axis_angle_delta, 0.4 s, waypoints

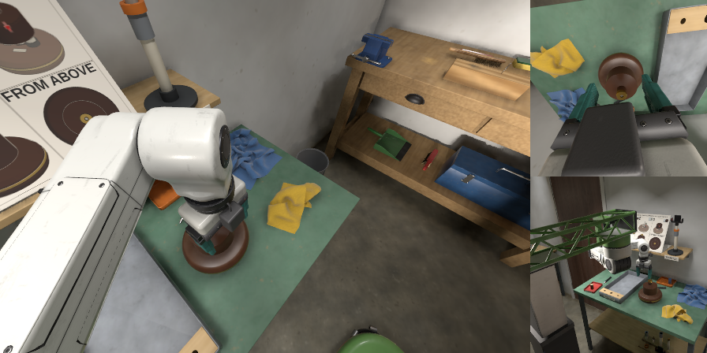R 670 104 251, 0 0 -100, -22 98 0, 80. Base. Head -40 53. Camera 499 148 633, 46 -38 -80, -64 -77 0

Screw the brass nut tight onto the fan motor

done
